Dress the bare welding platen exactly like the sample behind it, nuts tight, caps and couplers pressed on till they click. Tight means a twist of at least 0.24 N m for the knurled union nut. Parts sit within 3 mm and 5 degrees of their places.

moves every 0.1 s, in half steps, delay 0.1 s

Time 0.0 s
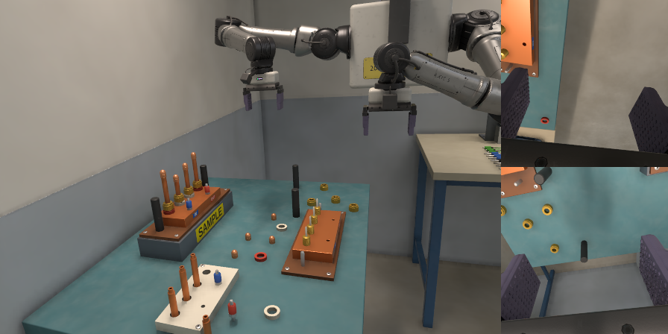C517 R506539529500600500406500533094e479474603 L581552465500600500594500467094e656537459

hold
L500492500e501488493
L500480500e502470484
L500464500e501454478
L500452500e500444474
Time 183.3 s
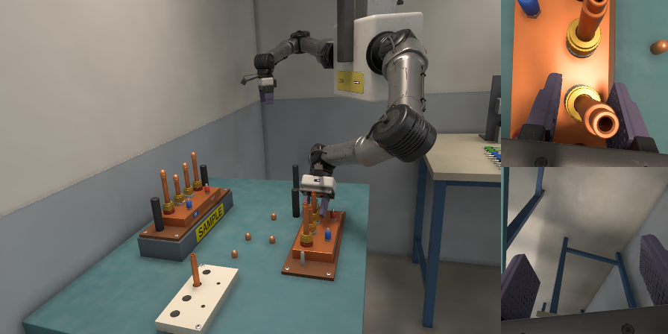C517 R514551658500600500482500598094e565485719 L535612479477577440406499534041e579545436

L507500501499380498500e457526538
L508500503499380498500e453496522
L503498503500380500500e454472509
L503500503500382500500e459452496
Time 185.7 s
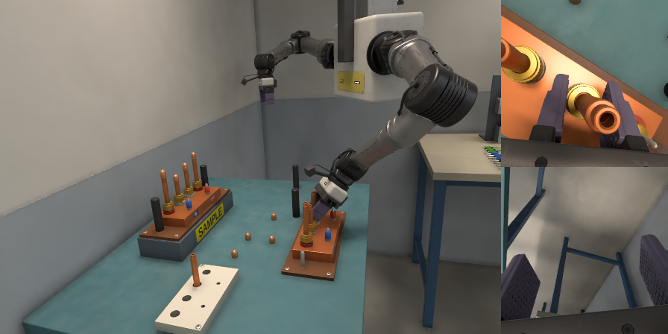C517 R514551658500600500482500598094e565485719 L534612481436576503504499600030e590524425

L500502504498578501515e531478491
L500500504499546503511
L499500503499520503500
hold
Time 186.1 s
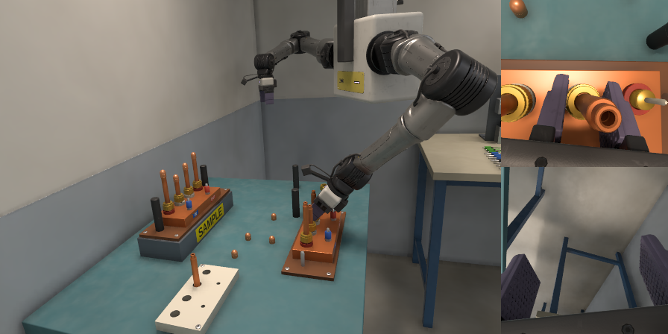C517 R514551658500600500482500598094e565485719 L534612481443576532548499588033e597519423

hold
L501500502498500501500
L500500500
hold
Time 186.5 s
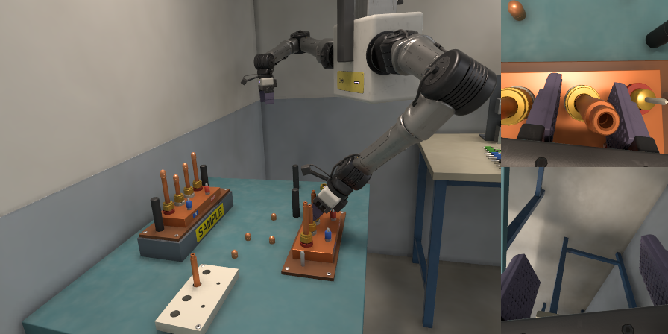C517 R514551658500600500482500598094e565485719 L534612482443576532549500587041e597518423

hold
hold
L500500500500476500500
L499500498500446500500
L499502498500418500500
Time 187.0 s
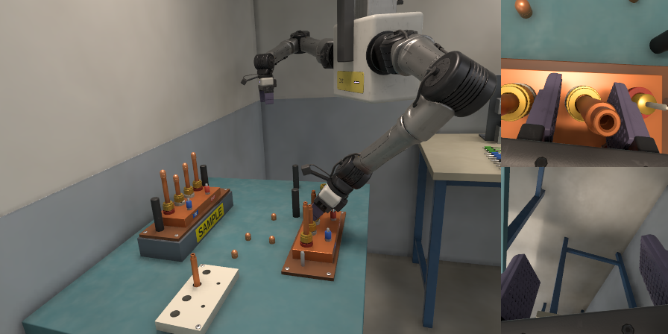C517 R514551658500600500482500598094e565485719 L534612481440576525538500592041e597519423

L498500494500398500500
L499500494500386500500
L501500493500382500500e425570538
L504500494500380500500
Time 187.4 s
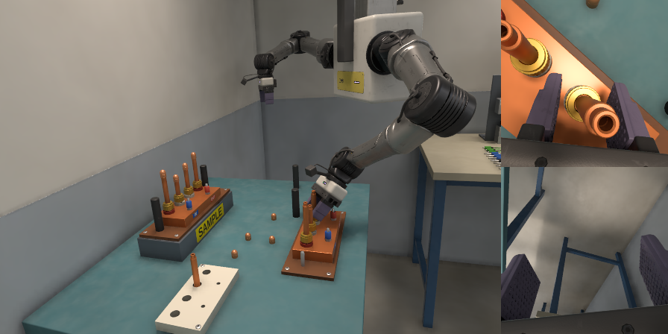C517 R514551658500600500482500598094e565485719 L534612480439576478466499594041e591530426

L504500494498380501500
L505500496499380498500
L506500499499380498500
L506500499499380498500e463548546
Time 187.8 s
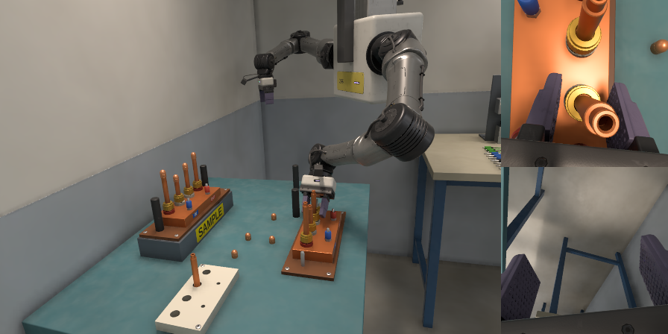C517 R514550658500600500482500598094e565485719 L535612479477577440406499534041e577544436

L507502501499380498500e456518534
L507500501499380498500e443480520
L503498501500382500500e442454507
L503498503500380500500e455440495
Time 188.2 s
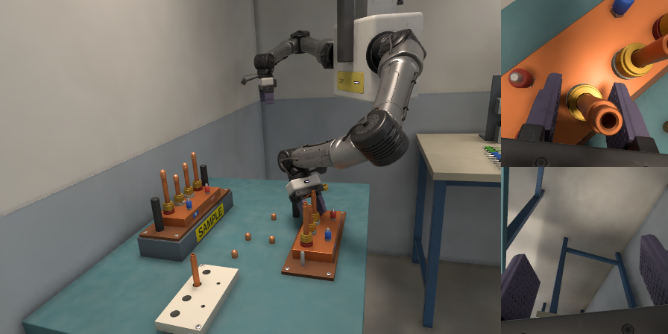C517 R514551658500600500482500598094e565485719 L537612479532576444413500450041e568549443

L504498505500382500480e482456488
L502498504500400500500
L502500504502428499500
L501502502503480501500
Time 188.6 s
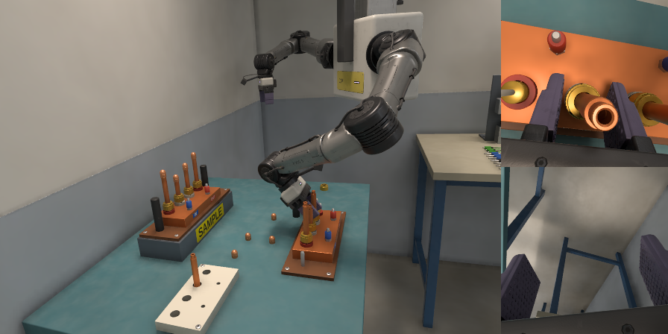C517 R514551658500600500482500598094e565485719 L537611480562576482472499404033e563541441

L499502498501534502500
L498502496500578500500e471492514
L496502495500606500500
L496502495500618500500
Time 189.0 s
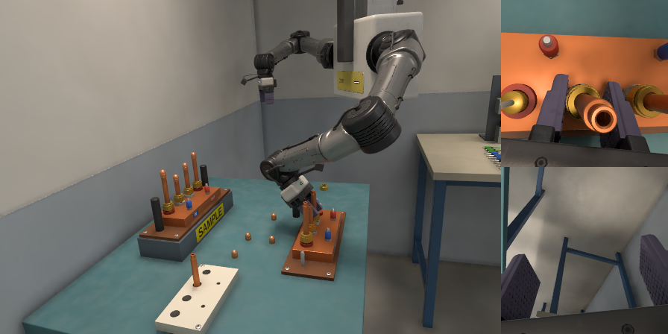C517 R514551658500600500482500598094e565485719 L537612480554576464445500416031e562540442

L494502496500620500500
L492502497500620500500e486474497
L493502499500622500500
L491502499500622500500
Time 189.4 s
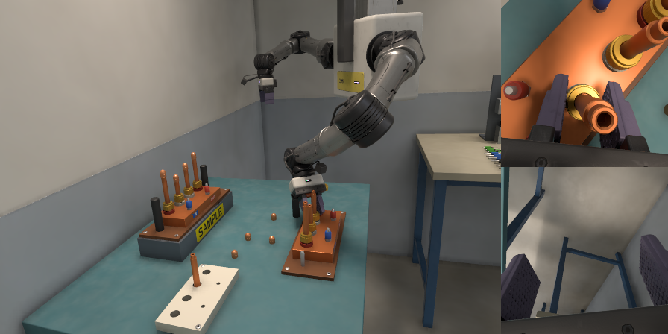C517 R514551658500600500482500598094e565485719 L536612479507576436401500488031e558537443

L492504501500620500500e535476465
L493504503500620500500e584494447
L493504505499620498500e622498435
L494504507500620500500e628480437
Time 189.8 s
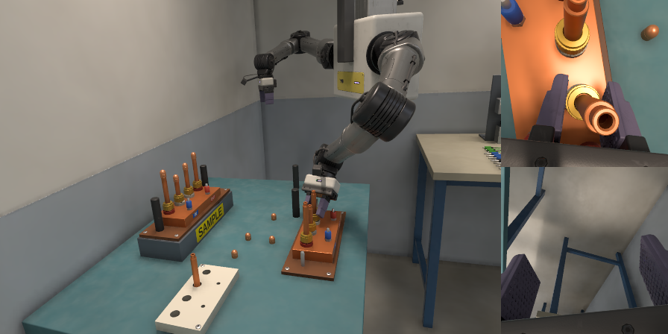C517 R514551658500600500482500598094e565485719 L534612479456576453427499568031e566532436

L496502506500618500500e619462447
L497502508498616501500
L499502507496616502500
L501502506498602501500e549460483
